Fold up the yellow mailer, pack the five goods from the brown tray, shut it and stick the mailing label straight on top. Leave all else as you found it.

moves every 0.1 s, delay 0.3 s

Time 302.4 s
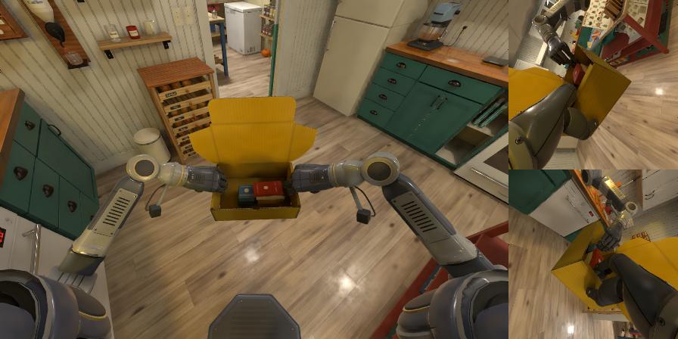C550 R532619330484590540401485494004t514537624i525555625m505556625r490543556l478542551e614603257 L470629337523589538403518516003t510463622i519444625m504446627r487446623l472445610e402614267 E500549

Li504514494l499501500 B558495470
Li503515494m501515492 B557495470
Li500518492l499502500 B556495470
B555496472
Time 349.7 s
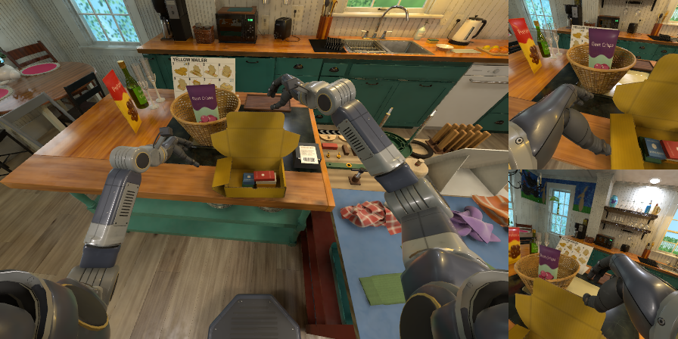C550 R516580396449577538494453588032t515523624i524570626m506570625r490541566l479539559e588589299 L441620374557577529540505409096t515512623i521398625m504394625r487396622l472399604e406620267 E500549

R504502461503496496500 L505503498511511506500
R506507469505493493500e516507483 L505503498512512506500
R507512480506490490500 L506504499512513506500
R508516486507488489500 L506505499512513506500e497501492
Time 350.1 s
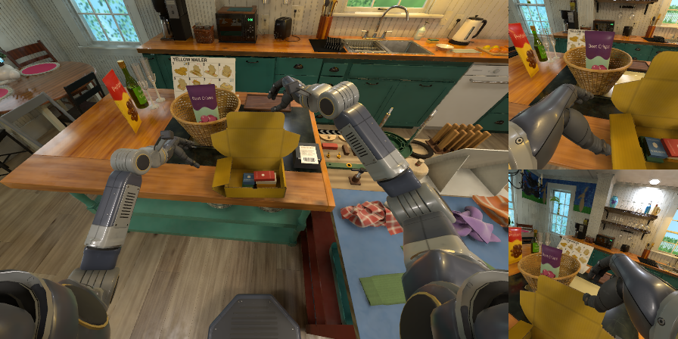C550 R516580389449577538493453588031t515524624i524569626m506570625r490541566l479539559e590592296 L442621374557577530534511407096t515512623i521398625m504394625r487394622l472398604e407621264 E500549

R508516487508487489500 L505505499512512506500
R509515486508487488500 L504504499512512507500
R509514485508488488500 L505504498512512507500
R509515485508488489500 L506504498512512506500
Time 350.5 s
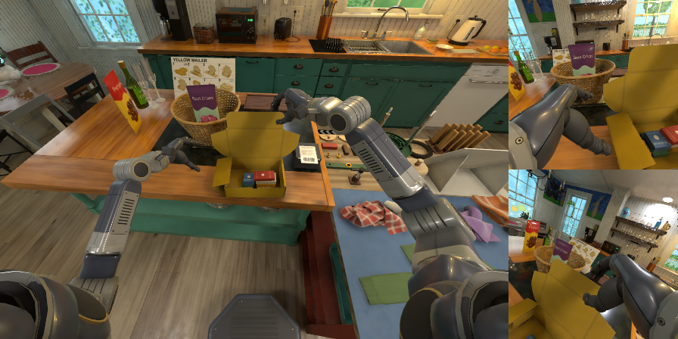C550 R519585380455580539475447581030t515524624i524569626m506569625r490541566l479539559e597595289 L444623374556576533514531406096t515512623i521398625m504394625r487394622l472398604e407623261 E500549

R508516485508488489500 L505504499512513506500
R508516486508488488500 L505504499513513506500
R507518488507487488500 L505504499513512506500
R507522491506487489500 L505505499512512507500
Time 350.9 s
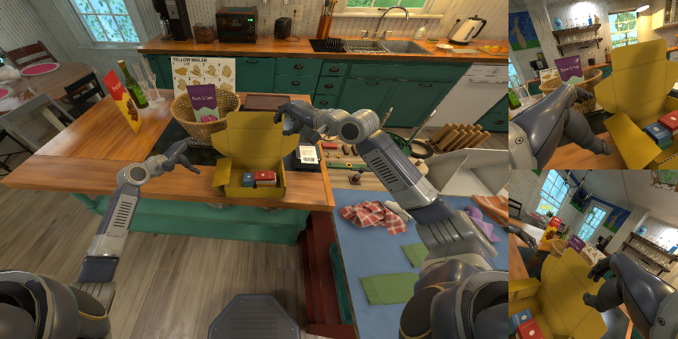C550 R523593373463583542448445565030t515524624i524569626m506569625r490541566l479539559e603597280 L447625374555575537490550414096t515512623i521398625m504394625r487394622l472398603e406623259 E500549

R507526494506487489500e501504495 L505504499512513507500
R505530498505486489500e498503500 L506504499512513506500
R504533501504485488500 L505504499512512506500
R503536503503485489500 L504505499512512507500
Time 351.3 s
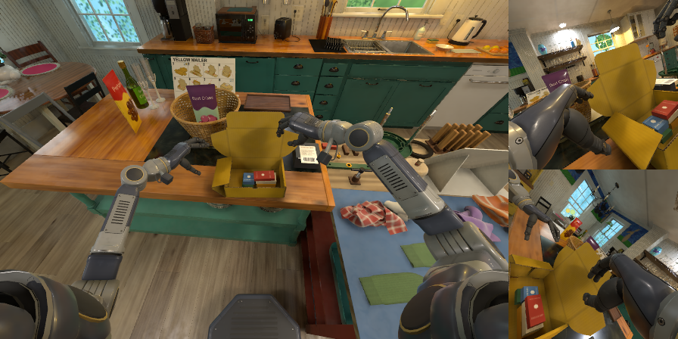C550 R526600369469585544430449549030t515524624i524569626m506569625r490541566l479539559e604598277 L448627374555573541472562426096t515512623i521397625m504394625r487394622l472398603e408624260 E500549

R503537503502486489500 L505505499512513507500
R503537503503486489500 L505504499512513506500
R504537503503485488500e491499512 L505504498512512506500
R504538504503485488500e491496514 L505504498512512507500
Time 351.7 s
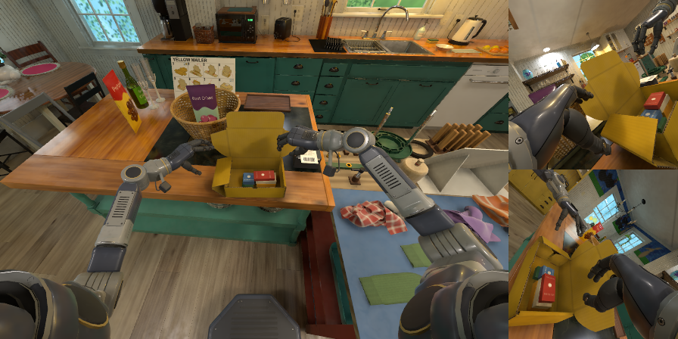C550 R529615369474587542413460529030t515524624i524569626m506569625r490541566l479539559e602600278 L451629374556571543453570446096t515512623i521397625m504394625r487394622l472397603e409623264 E500549

R503536503503487490500e489498514 L505504499512512507500
R502534502502489492500 L505505499512512506500
R502531501501493494500 L505505499512513506500
R501526500501497497500 L505504499512513506500
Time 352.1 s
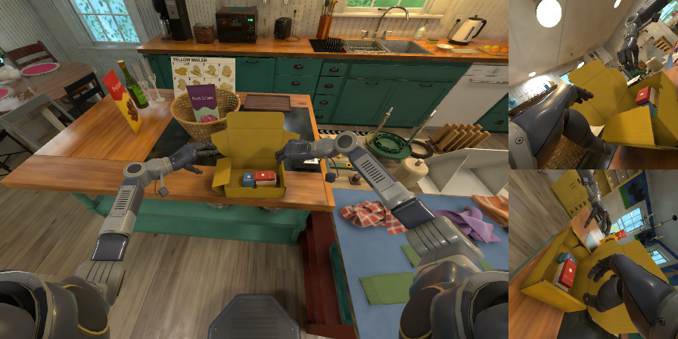C550 R531635371481589541403477504030t515524624i524569626m506569625r490541566l479539559e597601283 L453632374558568545436572473096t515512623i521397625m504394625r487394622l472397603e409620271 E500549

R500523499 L505504499512512506500
R500523499 L505504499512512507500
R500518498 L505504499512512507500
R500508499 L505504499512512507500
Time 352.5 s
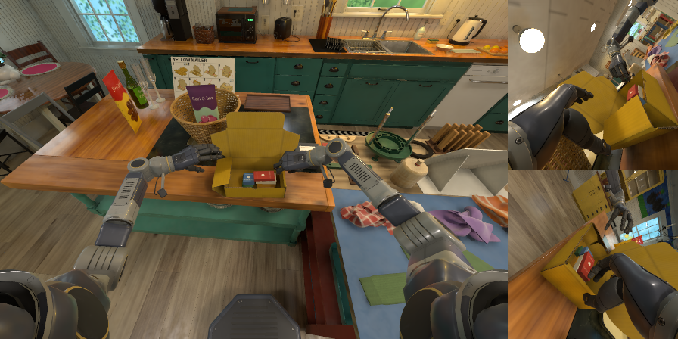C550 R531649372483590540401484495030t515524624i524569626m506569625r490541566l479539559e593604284 L456634374561564546427569500096t515512623i521397625m504394625r487394622l472397603e409616279 E500549

L505505499511512506500
L505507500510511506500
L506511501508508505500
R501499498 L507516502505505503500
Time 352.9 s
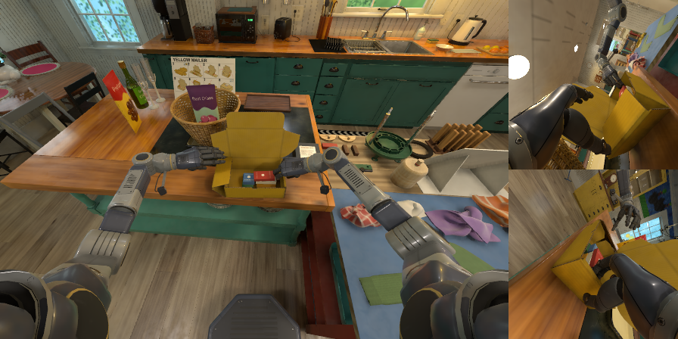C550 R531655372484590541401484495030t515524624i524569626m506569625r490541566l479539559e591607284 L458636374563562547424560523096t515512623i521397625m504394625r487394622l472397603e409612284 E500549

L507520503502503501500
L507523504
L506518503
L504508500
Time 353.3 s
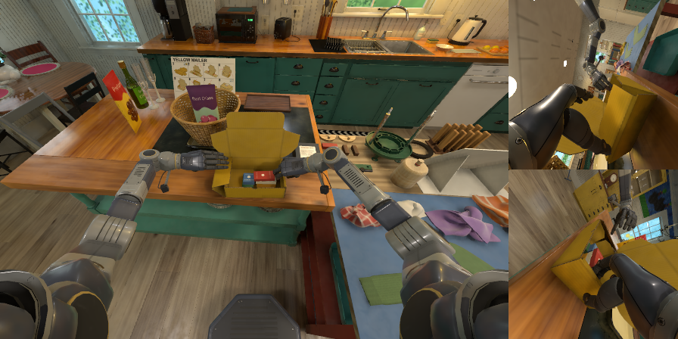C550 R531655372484590541401484495030t515524624i524569626m506569625r490541566l479539559e591607284 L461642375565560546424551541096t515512623i521397625m504394625r487394622l472397603e414608293 E500549

hold
hold
L499499498
hold
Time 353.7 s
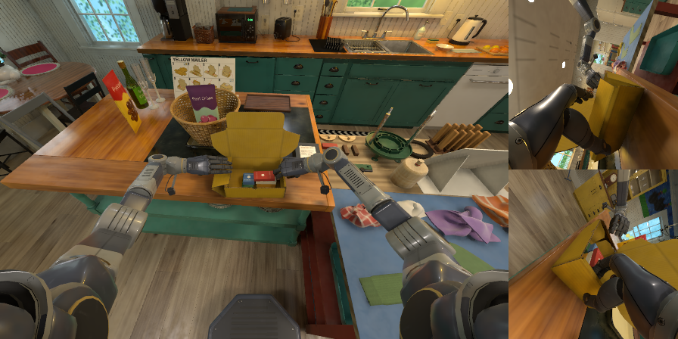C550 R531655372484590541401484495030t515524624i524569626m506569625r490541566l479539559e591607283 L463649376566560545425551541096t515512623i521397625m504394625r487394622l472397603e417606296 E500549

hold
hold
hold
hold
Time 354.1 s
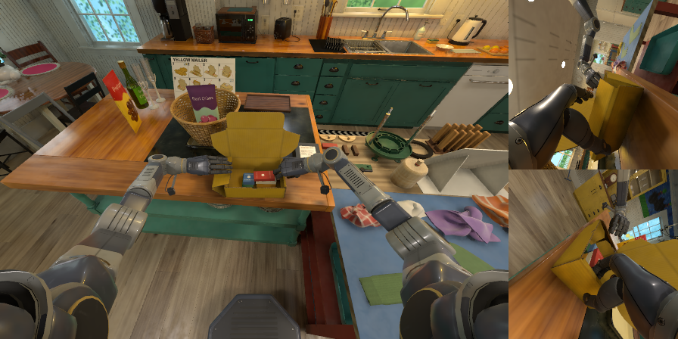C550 R531655372484590541401484495030t515524624i524569626m506569625r490541566l479539559e591607284 L463649376565561545424551541096t515512623i521396625m504394625r487394622l472397603e417606296 E500549

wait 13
Rt500501500i500498500m500499500 L501499499501500501500t500498501i500501500m500501500r500501500l500501501
R499499499t500505500i500494500m500495500 L505501500501499502500t500484502i500509501m500509500r500509500l500508504
Rm500495500 L509503500500497504500t500482502i500511501m500512500r500512500l500509505e496505495
Rt500505500i500494500m500495500e501497504 L510504501500497505500i500507499m500512500r500512500
R500499499t500504500i500494500m500495500 L510503501500497504500t500503500i500493498m500512500r500511500l501508503
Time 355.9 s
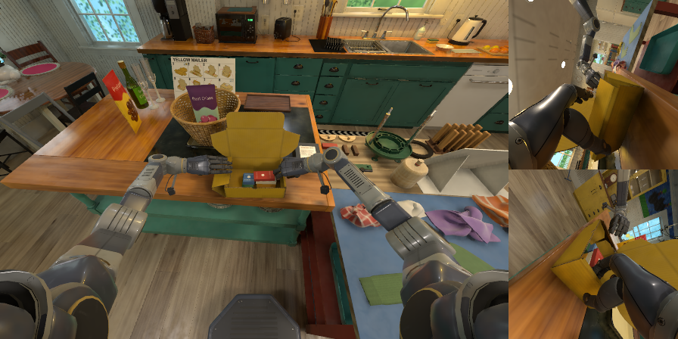C550 R531655372484590541401484495029t515525624i524568626m506569625r490541566l479539559e591607284 L463649377565561546424550541096t515511623i521398626m504394625r487394622l472397603e417607296 E500549

Rt500504500i500494500m500495500 L510500501500497504500t500492500i500496500m500501500r501500500l500499499
Rt499504500i500494500m500495500 L509498501500497503500t501476498i500506502m500505499r500498500
Rt499504500i500494500m500494500 L508496501500497503500t501461494i499520501m500506499r500499500l500497499
Rt500505500i500499500m500495500 L508496500500497503500r500503500
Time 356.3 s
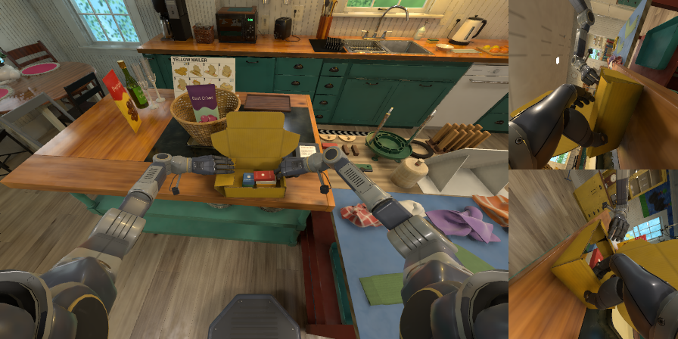C550 R531654372484590541401484495017t516530624i524561626m506563625r490541566l479539559e592606284 L467651378559565548419545538075t516497625i521406626m504408625r487408622l472408608e416609293 E500549

Rt500500499i500501499m500494500 L508496499500498503500t499516501i500502498m500501501r500506500l500501501
Rt500502499i500499499m500499499 L507497499500498502500t498531503m500498501l500502501
Rt501515495i498491497m500494496r500500499l500500499 Lt498534501
Rt503527490i497485495m499490494r500500497l501500497 Lt499521498
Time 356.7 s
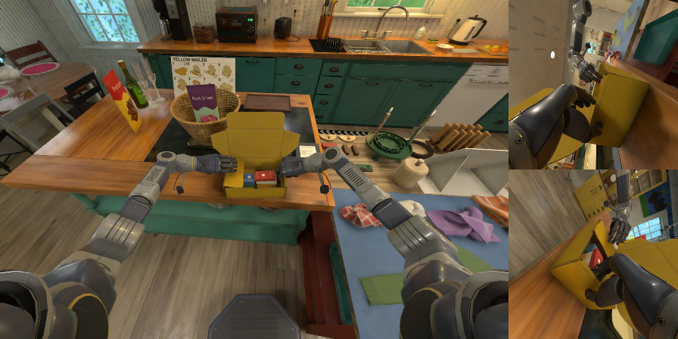C550 R531655372484590541401484495008t515533625i524556626m506556626r490541566l479539559e592606284 L470650379552568551415540533035t516467621i520420627m504415625r487409622l473408608e415611290 E500549

Rt504534485i496483493m499486492
Rr500500497 Lt500502500
Rr500500497l501500498 Lt500491501
R499499499t504531485i497484493l500500498 L500499499t500488501
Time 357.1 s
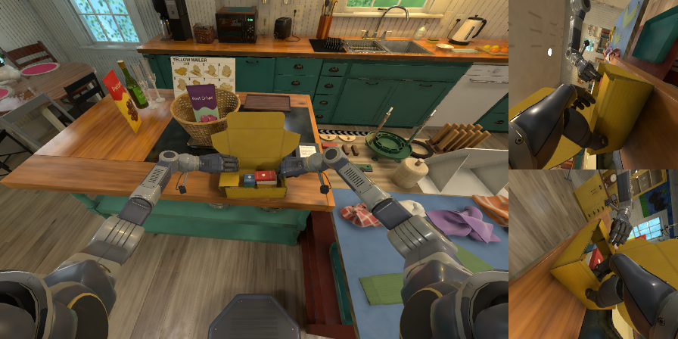C550 R531655372484590541401484495004t515535624i524554625m506554625r490540564l479539558e592606284 L472649379551569552414539532076t515504623i521414626m504413625r487412622l473410609e415611290 E500549

Rr500500497l500500498 L502498500500500501500t500487501
R499498499r500500497l500500498 L504497500499499502500t501490501
L506497500t501492501
R499499499m496486493r500501497l500501498 L504499499499499501500t500494500
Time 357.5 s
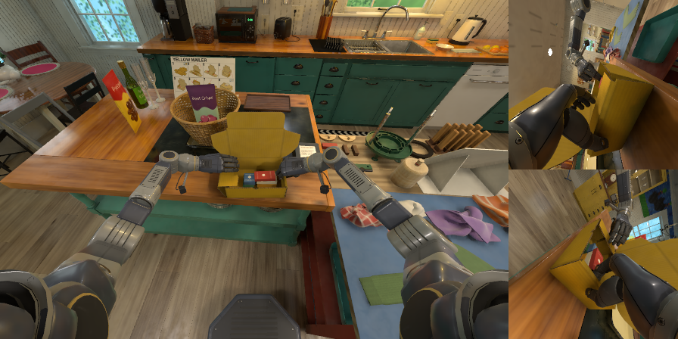C550 R531655372484590540401484495004t515535624i523554625m509554624r490540561l479539555e592606284 L471649379551569552414539532072t514500624i521414626m504413625r487412622l473410609e415611290 E500549

L503500499498499501500
L501500499
Rt505531486m496486492r499501499l500501499
hold
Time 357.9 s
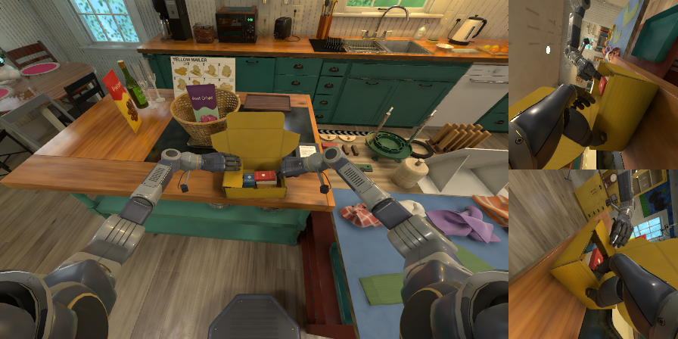C550 R531655372484590540401484495004t515536624i523554625m509554625r490541558l479540553e592606284 L473649380548571551412538530063t515492625i521414626m504413625r487413622l473410609e415611290 E500549

hold
Rr500502499l500501499 L500504497499499500500t500499500i500503500m500505500r500505500l500504500
L500508495498497501500t501500500l500504500
L499510496498497502500t500501500i500503500m500505500r500505500l500503500
L499510497497498502500i500504500m500505500r500505500l499499499
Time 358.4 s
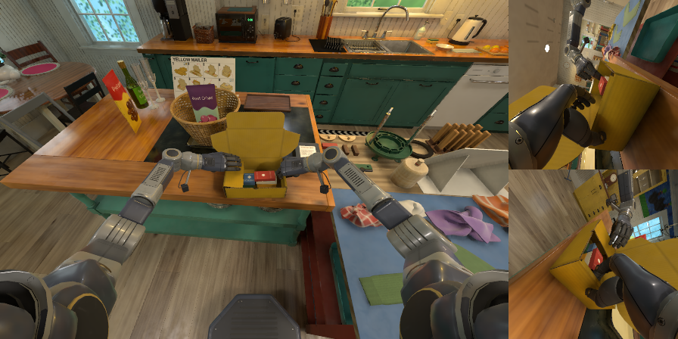C550 R531655372484590541401484495004t515535624i523554625m509554625r490542556l478541552e592606284 L474649380548572551412538529063t515491624i521414626m504413625r487413622l473410609e415611290 E500549

L500510498496498502500i500499500m500505500r500505500l499497498
L500509498496499502500m500505500r500505500l499496498
L499509498495499503500m500505500r500505500l499492498
L498509498494498503500i501499500m500505500r500505500
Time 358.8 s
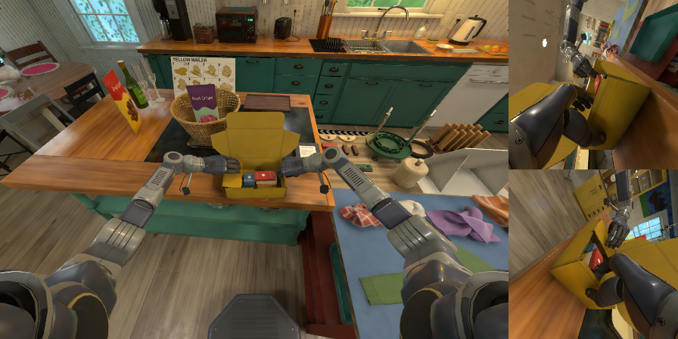C550 R531655372484590541401484495004t515535624i522554625m509554625r490543556l478542551e592606284 L473654379544575549410537524058t515492624i521418626m504420626r488419622l474418611e416612289 E500549

L498509498494498503500t501493500i501502500m500502499r500501500
L498510498493498504500t501492500i501503500m500503499r500499500
Rm496485491 L498507498493499504500t501492500i500504500m500503499r500499500
L497505498493499503500t500493500i500505500m500504500r500502500
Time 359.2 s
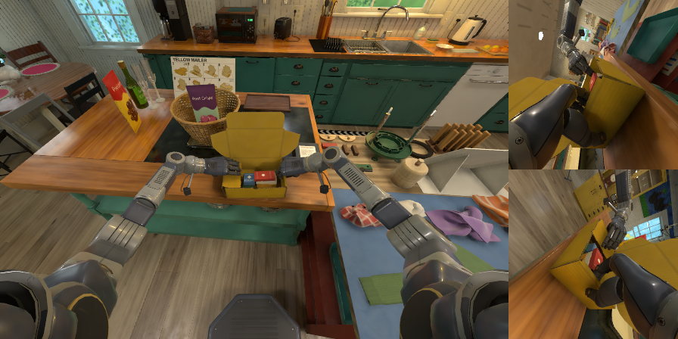C550 R531655372484590541401484495004t515535624i522554625m509554625r490543556l478542551e591606285 L473658379540580544409536519058t515492624i521414626m504423626r488425622l473411609e416611291 E500549

L497504498492498503500t500493499i500505499m500505499r500503500
Rm500487494 L497505497493498503500t500492499i500506500m500506500r500504500
L497504498494499503500t500492498i500506499m500507499r500504500
L497503498495500503500t500492499i500506500m501507500r500504500
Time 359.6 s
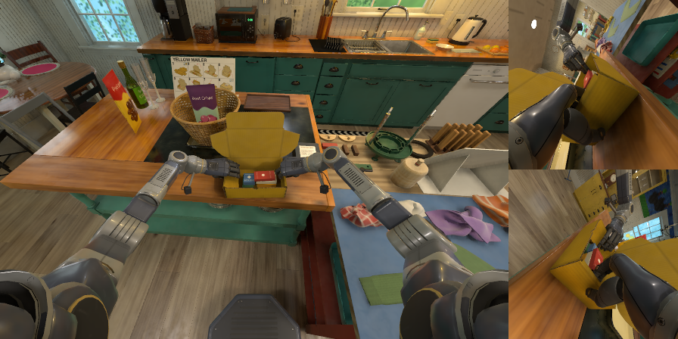C550 R531655372484590540401484495004t514536624i522554625m504554625r490543556l478542551e591606284 L472661378535587535406533513045t516482624i521419626m504426625r488425622l472410609e417609293 E500549

L498502499496500502500t500492499i500506499m501507499r500505500
L497501499496499502500t500492499i500506499m500506499r500504500
L497501499497499502500t500492498i500506499m500506499r500504500
L498502499497499503500t501491498i500506499m500507499r500504500
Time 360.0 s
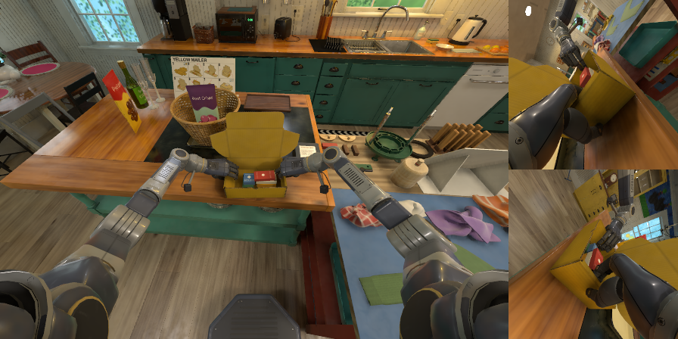C550 R531655372484590541401484495004t514536624i522554625m506555625r490543556l478542551e591606284 L471663377531591529405530510030t516474623i521426625m504431625r488430622l472410609e418607295 E500549

L499501498498499503500t501492498i500505499m500507499r500504500
L499501498499499503500t501492498i500505499m500506499r500504500
L500501498499499503500t501491498i500505500m500506499r500503500
L501501498499500503500t502491498i500505500m500505499r500503500
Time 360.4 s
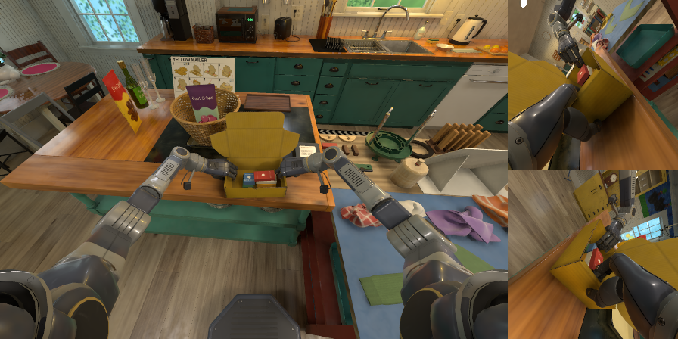C550 R531655372484590541401484495004t514536624i522554625m506555625r490543556l478542551e592606284 L470665377527593524404526507014t516465622i521434624m504438624r488435622l472410609e418606297 E500549

L501501498499500504500t502490497i500505499m500506499r500503500e500495504
L501502498499499504500t502488496i500505499m500507498r500503500e499495504
Lt503487496i500505499m501508498r500503500l500501500
Lt503486495i499505499m501509497r500504499
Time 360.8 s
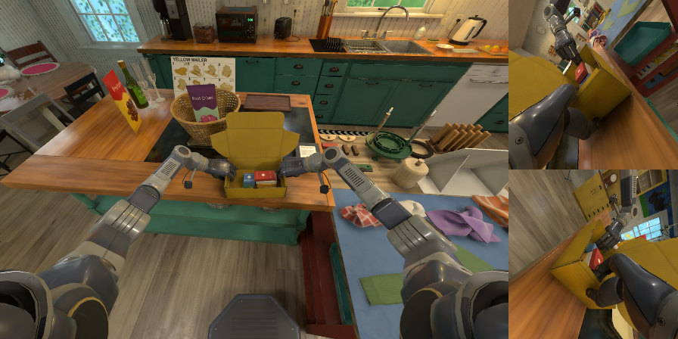C550 R531655372484590541401484495004t514536624i522554625m506554625r490543556l478542551e592606284 L469665377523595523403522506006t515462621i521439623m504442624r488439622l472410609e418605297 E500549

Lt503485494i499506498m501510496r500505498
Lt503483493i499507497l500502500
Lt503482493i500508498m500511496
Lt504481492i500508497
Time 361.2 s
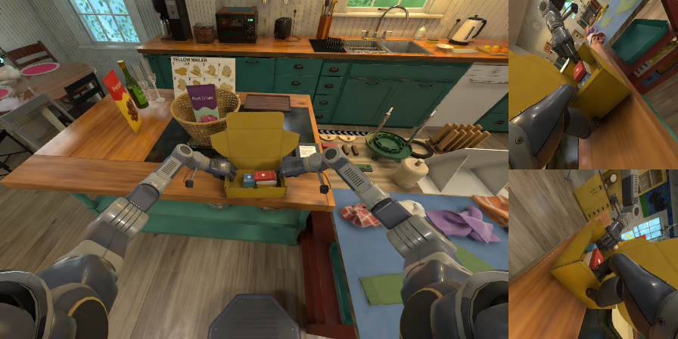C550 R531655372484590541401484495004t514536624i522554625m506554625r490543556l478542551e592606285 L469665377519596522402519505004t515461621i521441623m504442625r488441622l472411609e417604298 E500549

Lt504480491l500502500
Lt504478490i500510496m501512494
hold
L501502498504500500500l500502500
L501503497508500499500
L500504497509499499500
L500504497509499500500
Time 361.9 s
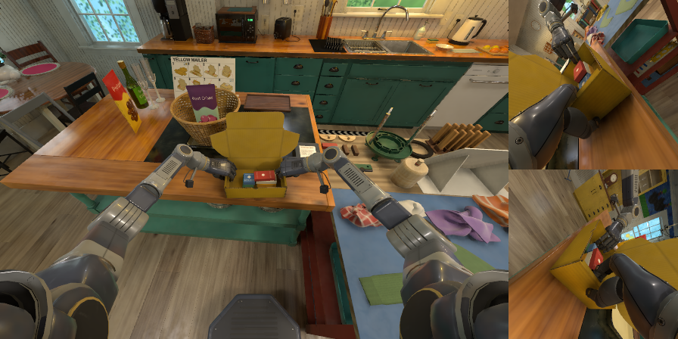C550 R531655372484590541401484495004t514536624i522554625m506555625r490543556l478542551e591606285 L469665377519595524402518506003t515461622i521442623m504443625r487442622l472416609e416605297 E500549

L501504497510500500500m501513494l500501500
L501505497510500499500
L500507497508500499500
L500510497507500500500
